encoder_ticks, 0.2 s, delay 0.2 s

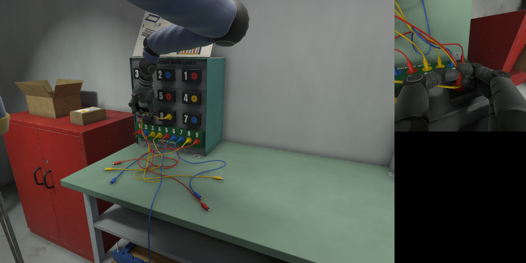R joints 79 20 -91 87 -63 -10 66, 850 108 182, 17 34 -92, 3 94 35, 0, tips 0 -14 159, 15 4 160, -15 12 160. Torso joints 853. Base. Camera -42 -608 464, 86 40 -31, 42 -91 1
2950,2279,1018,3037,1337,1932,2796,0,0,-14,159,15,4,160,-15,12,160,853,0,0,2048

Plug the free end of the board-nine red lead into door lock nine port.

2953,2271,1019,3009,1337,1942,2779,0,0,-1,151,15,-4,155,-15,1,155,853,0,0,2048
